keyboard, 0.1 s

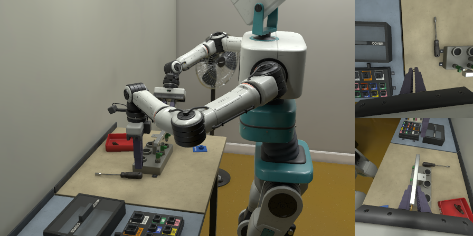R -50 682 1602, -12 81 -57, -98 1 22, 17. L -134 686 1289, 0 100 0, 10 0 99, 7. Base. Camera 1588, 0 37 93, 100 0 0

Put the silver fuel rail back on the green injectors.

R> f3 x17 L> x7
